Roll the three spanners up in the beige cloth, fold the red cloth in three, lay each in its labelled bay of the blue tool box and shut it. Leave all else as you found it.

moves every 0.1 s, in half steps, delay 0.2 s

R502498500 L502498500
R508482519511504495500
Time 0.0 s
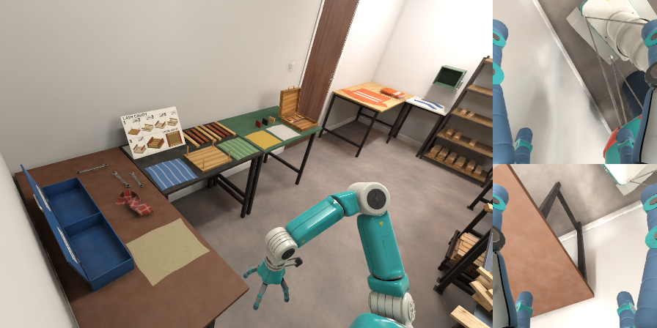C534 R543689366499600500453499411126t500427623i572500623m500572623r428500623e605609394 L534708289500600501547499588126t500573623i573500623m500427623r427500623e536597245

R517460547528512488500
R520446563539516483500
R522442569544518484500e500480473
R522444571545516484500e500488482
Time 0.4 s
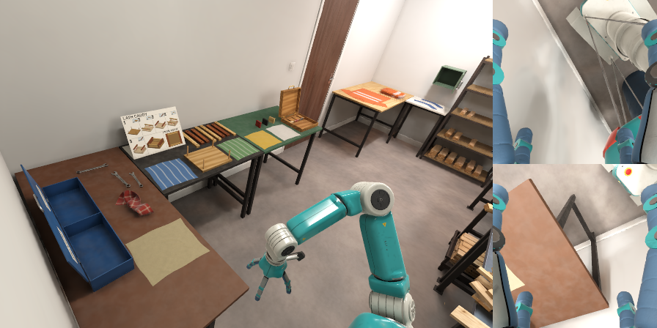C534 R546684373506599513449514415126t500427623i572500623m500572623r428500623e606607392 L534708289500600501547499588126t500573623i573500623m500427623r427500623e536597245

R524446570546516485500e496496491
R524444568546516487500e496498493
R522444569546514487500
R524446570547514489500
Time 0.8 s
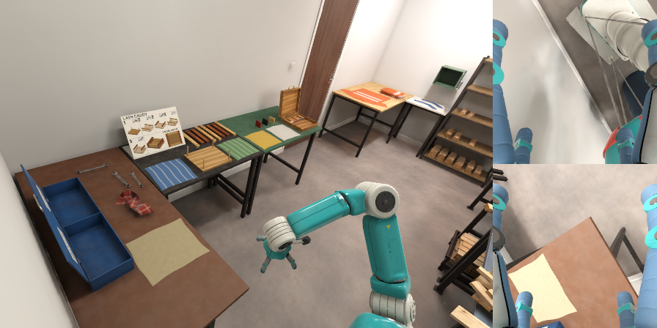C534 R551672390520588544442546433126t500427623i572500623m500572623r428500623e606604387 L534708289500600501547499588126t500573623i573500623m500427623r427500623e536597245

R524446570549514491500
R524446570549512491500
R522446571547510491500
R518460551536506494500
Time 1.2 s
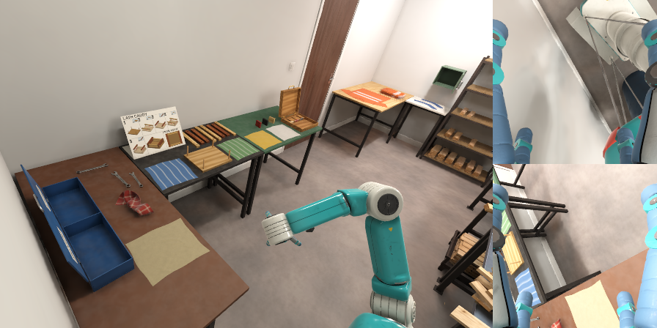C534 R556660406532565569441570460126t500427623i572500623m500572623r428500623e606602384 L534708289500600501547499588126t500573623i573500623m500427623r427500623e536597245

R509482521
R502494502504500499500
hold
hold
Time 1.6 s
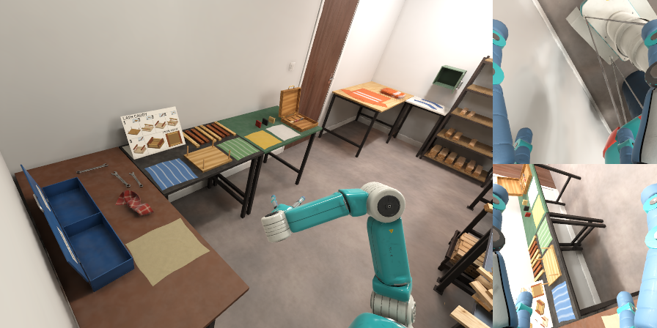C534 R559653415537549579442579478126t500427623i572500623m500572623r428500623e606601382 L534708289500600501547499588126t500573623i573500623m500427623r427500623e536597245

hold
R502498500
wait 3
Ri505500498r495500498
Ri512500494r488500494
Ri517500491r483500491
Ri512500493r488500493
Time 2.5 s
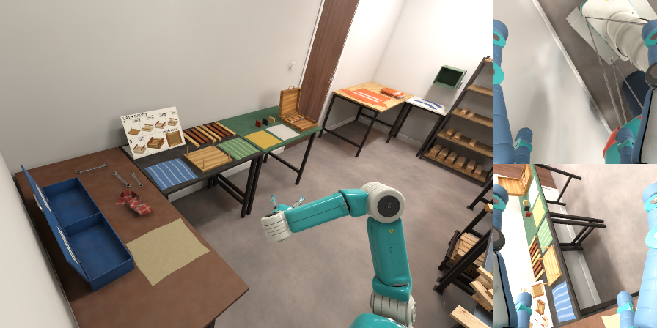C534 R559653415537549579443579478126t500427623i577500621m500572623r423500621e606601382 L534708289500600501547499588126t500573623i573500623m500427623r427500623e536597245

Ri510500493r490500493
Ri505500496r495500496
Ri506500495r494500495
Ri504500497r496500497
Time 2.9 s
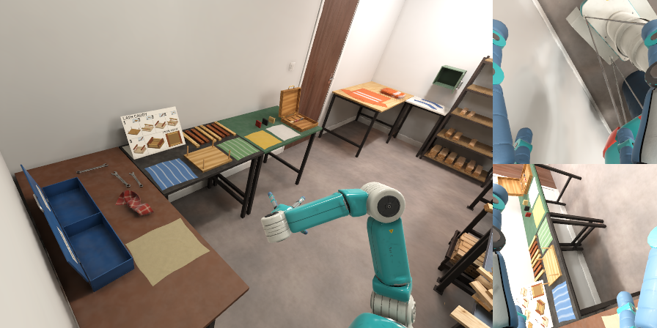C534 R559653415537549579443579478126t500427623i589500615m500572623r411500615e606601382 L534708289500600501547499588126t500573623i573500623m500427623r427500623e536597245

R500502492495500503500t500505500i505500495m500495500r495500495
R490520463476498510500t500512500i504500496m500488500r496500496
R479540433456496516500t500512500m500489500
R474548422449496518500t500510499m500490499
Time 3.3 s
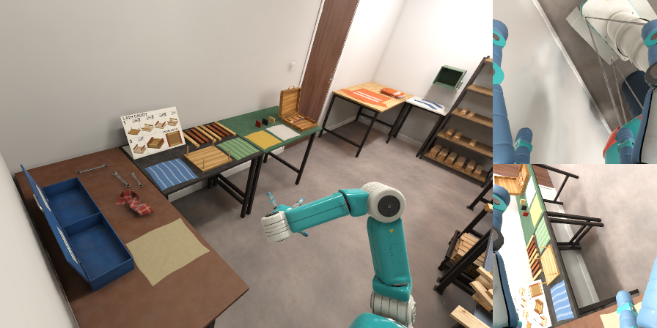C534 R558654414536553577441577475125t500431623i594500611m500569624r406500611e606601382 L534708289500600501547499588126t500573623i573500623m500427623r427500623e536597245

R472550422447496518500t500507500m500490500
R472550422447494520500t500505500m500489500
R474550422448494522500t500505500m500488500e506514525
R474550422450494522500t500506500m500489499
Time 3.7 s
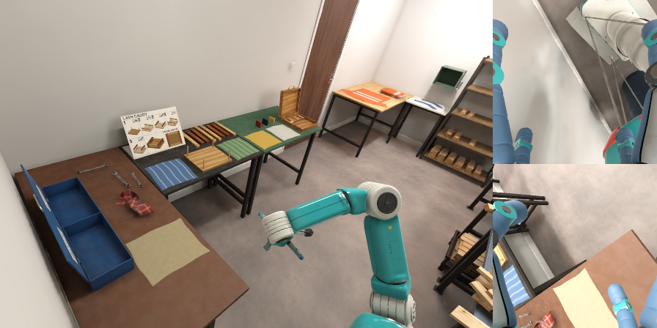C534 R552666396525582552434553447098t500444623i596500608m500555623r404500608e606603386 L534708289500600501547499588126t500573623i573500623m500427623r427500623e536597245

R475550424450494522500t500507500m500489495
R473552424448494522500t500508500m500488492
R476546432453494521500t500508499m500487489
R487526460472496512500t500508497m500488492
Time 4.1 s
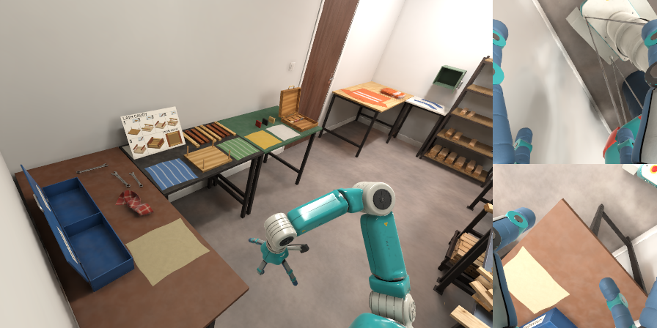C534 R545678378508598517431518430076t500451623i596500608m500541621r404500608e607607392 L534708289500600501547499588126t500573623i573500623m500427623r427500623e536597245

R497506486t500509494m500489496
Rt500510491m500490498
Rt500512491m500494499
Rt500510494m500495500
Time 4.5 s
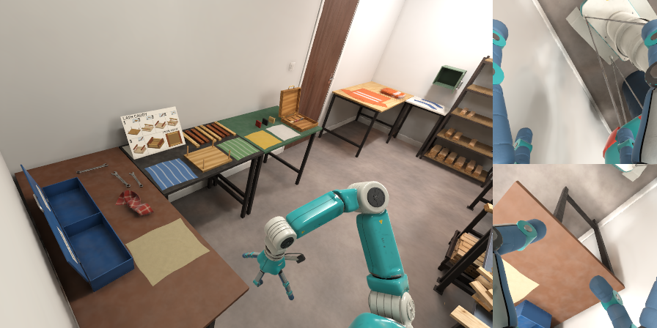C534 R543683370500600500432500427050t500463619i596500608m500526612r404500608e607611397 L534708289500600501547499588126t500573623i573500623m500427623r427500623e536597245

Rt500507497
Rt500505499
R502496502t500505500
Rt500505500
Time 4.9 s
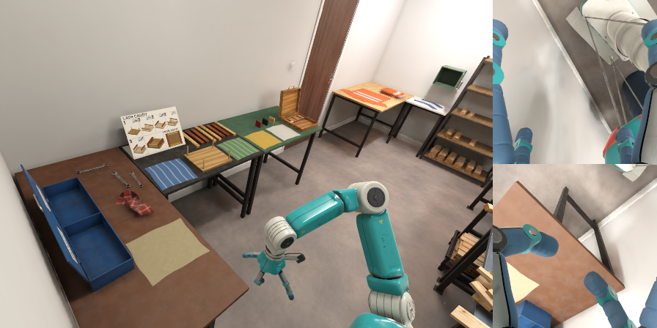C534 R543683370500600500432500427033t500474611i596500608m500520611r404500608e607611397 L534708289500600501547499588126t500573623i573500623m500427623r427500623e536597245

Rt500503499i500500501m500497498r500500501
Rt500504497i498500502m500493496r502500502
Rt500501500i501500500m500501500r499500500
B500500498
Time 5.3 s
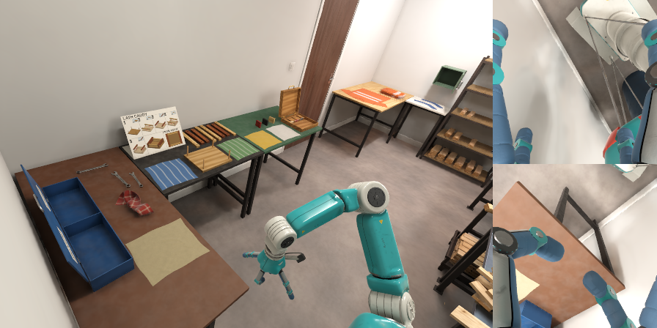C534 R543683371500600500432500427026t500480611i596500608m500518610r404500608e607611398 L534708289500600501547499588126t500573623i573500623m500427623r427500623e536597245

Rm500504502 B501500494
B502500487
B503500479
B504499472
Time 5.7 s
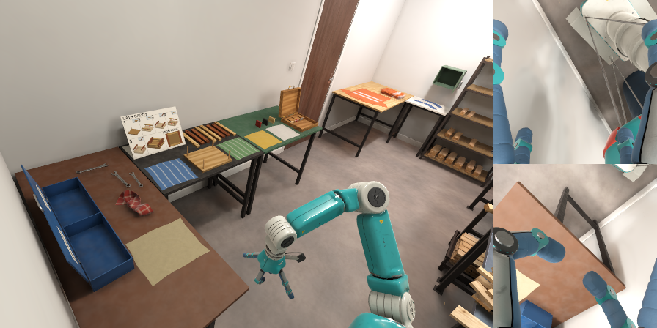C534 R543683371500600500431500427026t500480611i596500609m500520611r404500609e608611398 L534708290500600501548499588126t500573623i573500623m500427623r427500623e536597245

B505498467
B505497463
L498498502 B506496458
R502498500 B508495452
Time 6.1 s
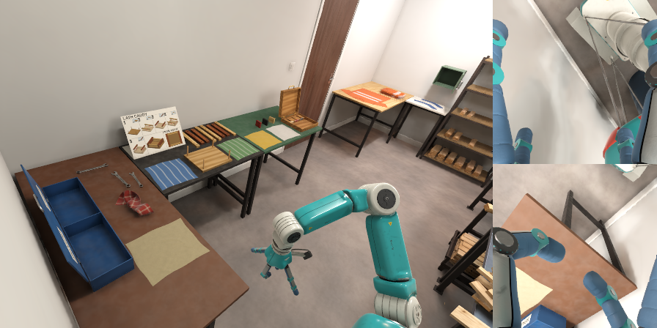C534 R549683376500600500425500433026t500480611i595500609m500520611r405500609e615611397 L533708296500600501555499583126t500573623i573500623m500427623r427500623e531597251

B508493450
B509492449
R500498500 L500498500 B509490445
B510488443
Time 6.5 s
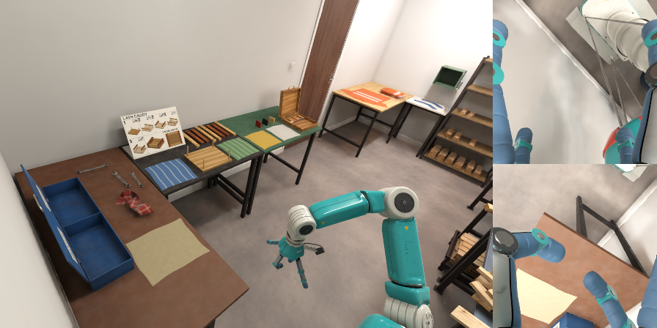C534 R564683386500600500414500449026t500480611i595500609m500520611r405500609e633611394 L532708311501600501570499571126t500573623i573500623m500427623r427500623e522597268

B510486440
R502498502 B511484439
B511482440
B512480439
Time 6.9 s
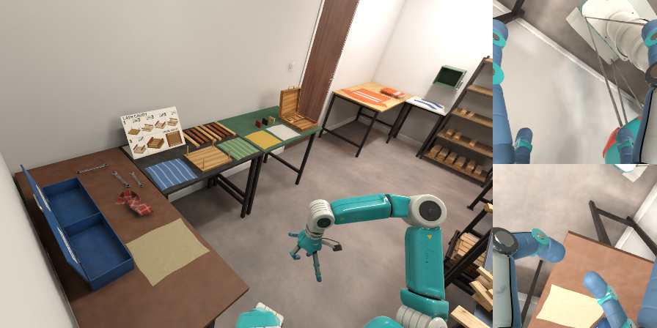C534 R582683395500600500405500469026t500480611i595500609m500520611r405500609e652611387 L535708328501600500584499554126t500573623i573500623m500427623r427500623e515597288

B513477439
B514475437
B515473437
L502498500 B516471436
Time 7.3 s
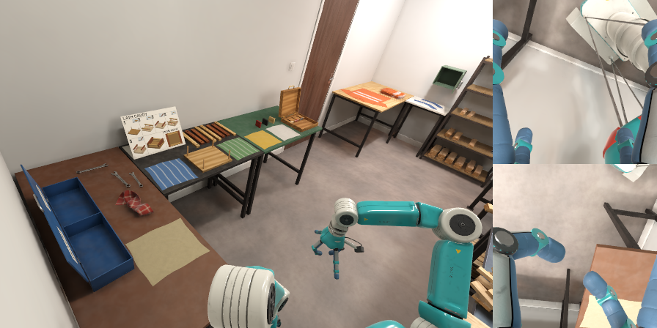C534 R601683399500600500400500490026t500480611i595500609m500520611r405500609e665611378 L541708344501600500594499535126t500573623i573500623m500427623r427500623e513597306

B517469437
B518467437
B517465438
B516464440
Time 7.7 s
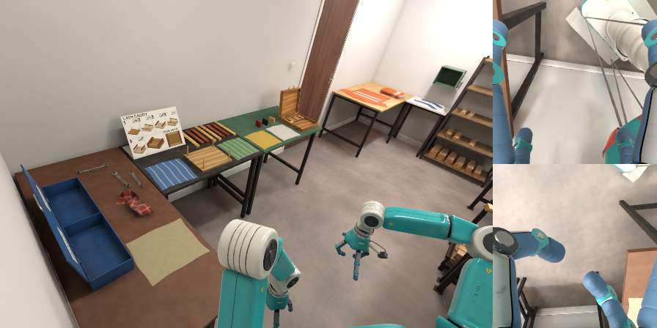C534 R624683399500600500401500515026t500480611i595500609m500520611r405500609e680611363 L552708360501600500599499511126t500573623i573500623m500427623r427500623e515597331

B516461443
L500498500 B515459446
B514458448
B513456452
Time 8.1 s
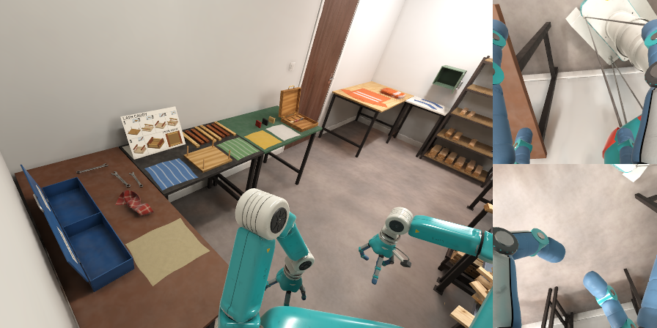C534 R647683395500600500409500541026t500480611i595500609m500520611r405500609e693611342 L567708376501600500599499484126t500573623i573500623m500427623r427500623e526597360

B512454457
B511452461
B510451465
B509449470
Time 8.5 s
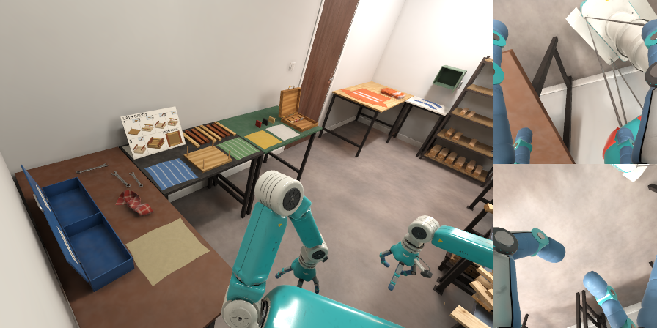C534 R661683389500600500417500556026t500480611i595500609m500520611r405500609e697611331 L579708385501600500594499467126t500573623i573500623m500427623r427500623e534597374

B507447476
B506446481
B504444488
B503443494
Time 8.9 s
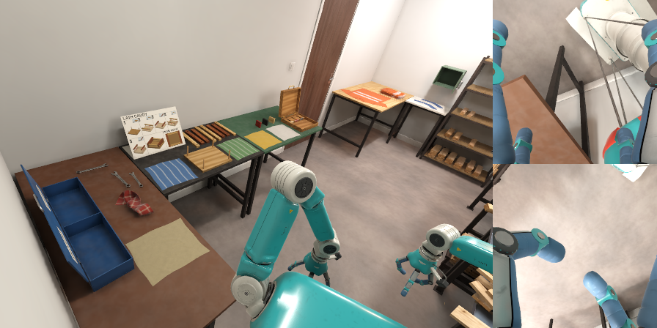C534 R673683382500600500427500569026t500480611i595500609m500520611r405500609e700611317 L592708391501600500588499452126t500573623i573500623m500427623r427500623e548597390

B502442500
B500441506
R498496498 B498441512
R498496498502500500500
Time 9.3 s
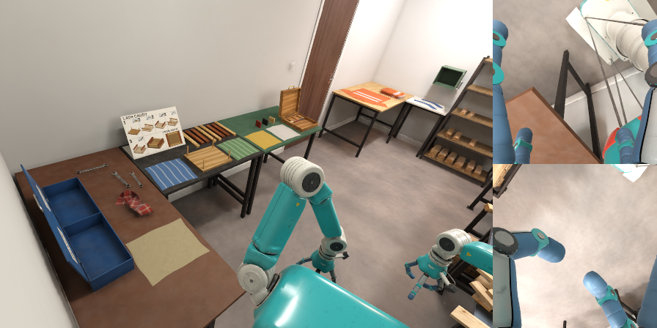C534 R678683380500600499431500573026t500480611i595500609m500520611r405500609e700611313 L598708394501600499585499447126t500573623i573500623m500427623r427500623e553597395

hold
hold
hold
R500498498
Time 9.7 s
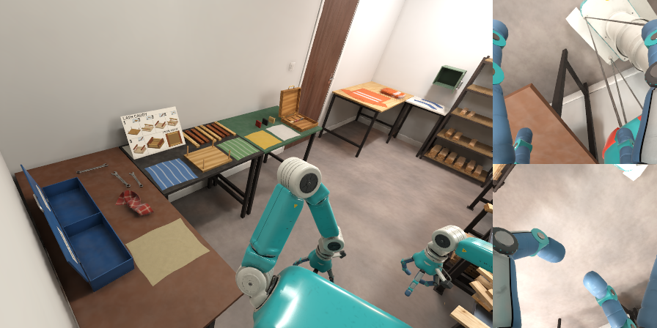C534 R676683383500600500429500570026t500480611i595500609m500520611r405500609e701611317 L595708393501600500587499450126t500573623i573500623m500427623r427500623e550597393

hold
hold
hold
hold
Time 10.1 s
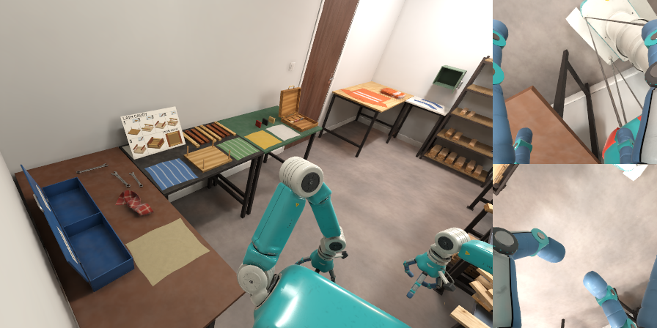C534 R677683381500600500430500572026t500480611i595500609m500520611r405500609e700611315 L596708394501600500586499449126t500573623i573500623m500427623r427500623e552597394

B500500500
B502500500
B503500496
B504500500
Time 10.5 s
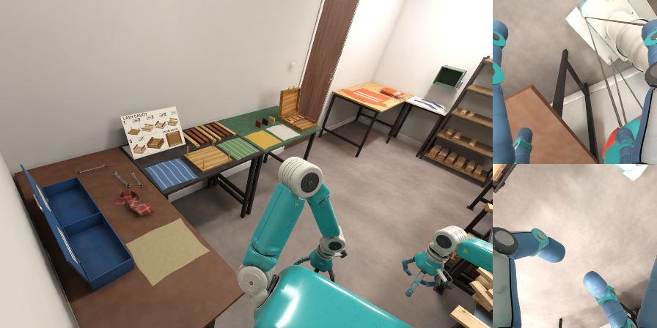C534 R677683383500600500429500571026t500480611i595500609m500520611r405500609e701612318 L596707395501600500586499450126t500573623i573500623m500427623r427500623e551597395

B509500512
B515500520
B520501528
B524501534
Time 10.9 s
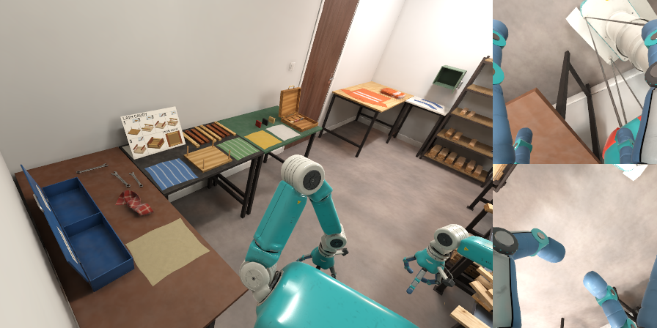C534 R679683386500600501430500571026t500480611i595500609m500520611r405500609e703611319 L598707398501600500586499449126t500573623i573500623m500427623r427500623e553597397

B529502537
R498498502 L498498500 B534503540
B538505542
B541505542
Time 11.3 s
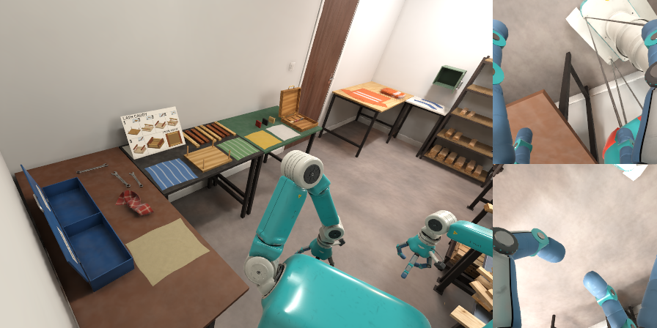C534 R680683402500600500424500565026t500480611i595500609m500520611r405500609e708611336 L598708408501600500590499456126t500573623i573500623m500427623r427500623e554597404

B544506540
B548508537
B551509535
R498498502 B554509533
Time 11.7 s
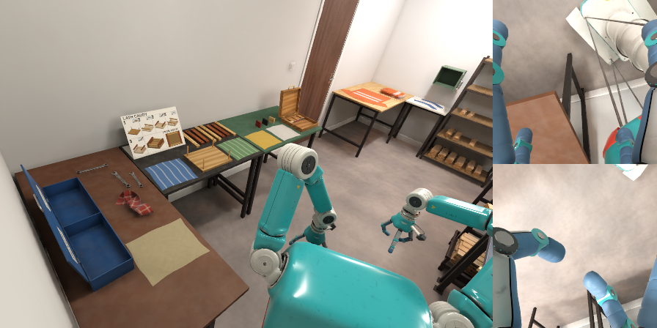C534 R676683436500600501415500552026t500480611i595500609m500520611r405500609e716611378 L595707427501600500596499472126t500573623i573500623m500427623r427500623e552597417

B557509532
B560510532
B562511534
B565511538
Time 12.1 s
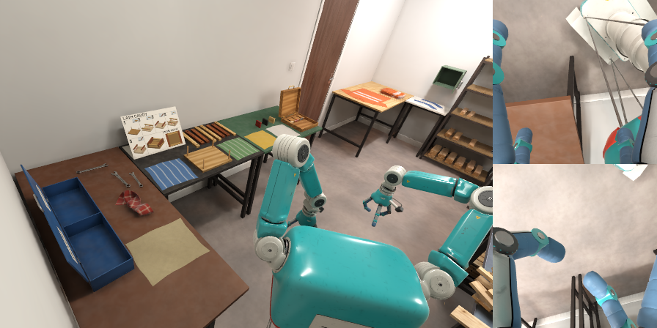C534 R670683466500600500408500540026t500480611i595500609m500520611r405500609e717611409 L591708447501600500599499485126t500573623i573500623m500427623r427500623e550597428

B569512539
B571513541
B572513543
B573514544
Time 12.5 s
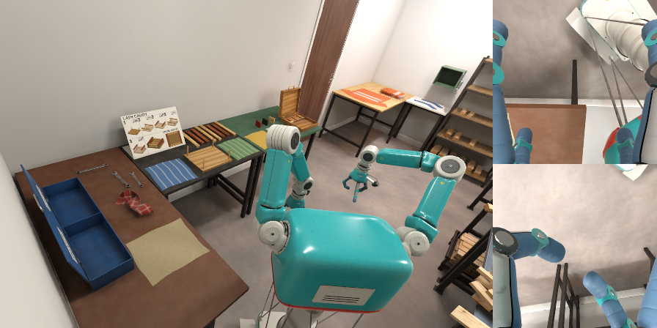C534 R655683509500600500402500521026t500480611i595500609m500520611r405500609e711611467 L581708474501600500600499505126t500573623i573500623m500427623r427500623e543597450

B575515543
B575515544
B575516546
B575517546
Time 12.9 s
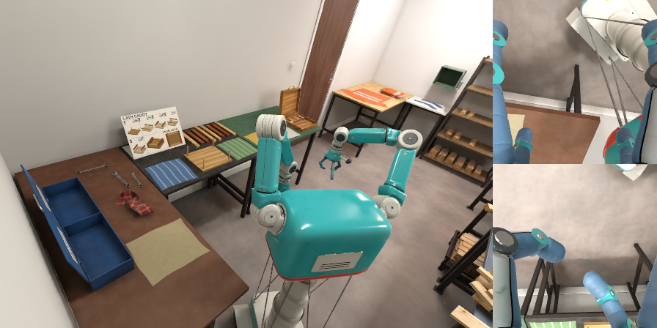C534 R635683543500600500400500504026t500480611i595500609m500520611r405500609e700611505 L568708497501600500598499522126t500573623i573500623m500427623r427500623e536597464

B576518545
B576519546
B575520547
B573521546
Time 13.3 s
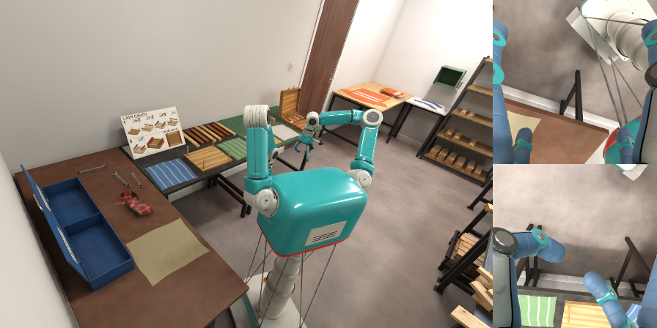C534 R605683579500600500401500484026t500480611i595500609m500520611r405500609e676611554 L548708520501600500591499540126t500573623i573500623m500427623r427500623e524597482

B573522543
B573523542
B571524543
B569525543
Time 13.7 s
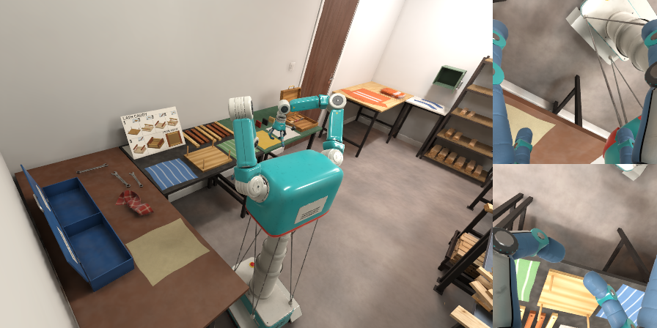C534 R569683608500600500406500465026t500480611i595500609m500520611r405500609e643611598 L525707539501600501582499558126t500573623i573500623m500427623r427500623e508597497

B567526540
B565527537
B563528536
B560529534
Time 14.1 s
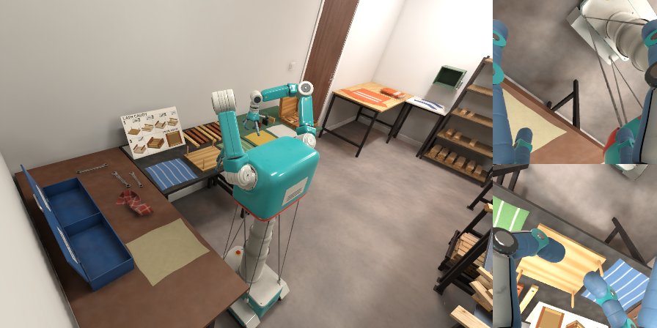C534 R529683628500600500415500448026t500480611i595500609m500520611r405500609e604611633 L499708553500600501569499572126t500573623i573500623m500427623r427500623e490597508

B558530532
B557531529
B555532526
B554532524
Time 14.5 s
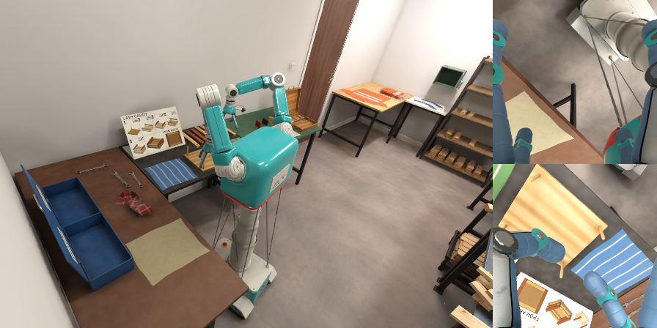C534 R492683640500600500424500435026t500480611i595500609m500520611r405500609e564611657 L475708560500600501556499583126t500573623i573500623m500427623r427500623e474597515

B552533521
B549534518
B547534515
B545535512
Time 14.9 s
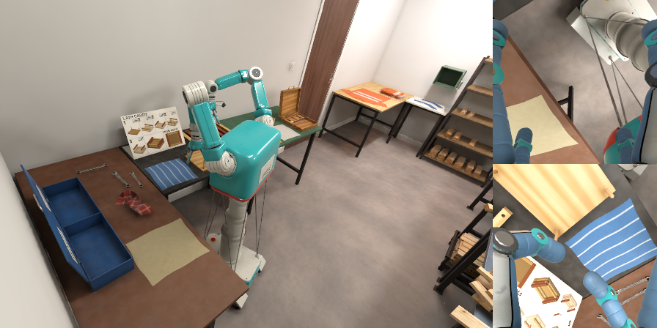C534 R461683644500600500434500425026t500480611i595500609m500520611r405500609e529611672 L455708563500600501545499589126t500573623i573500623m500427623r427500623e460597518

B541535509
B536535506
B532536502
B529537498
